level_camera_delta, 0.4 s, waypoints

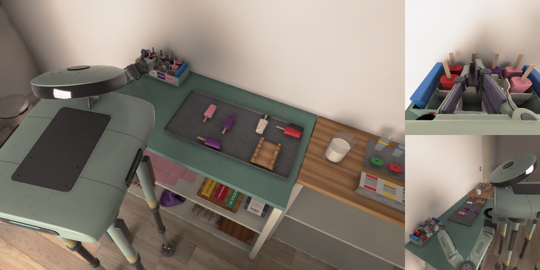R -247 1011 1336, 40 26 88, 91 0 -41, 9. Base. Camera 1124, 1 79 61, 100 -2 0

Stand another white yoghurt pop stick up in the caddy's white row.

R500500500500500500512 B500500500
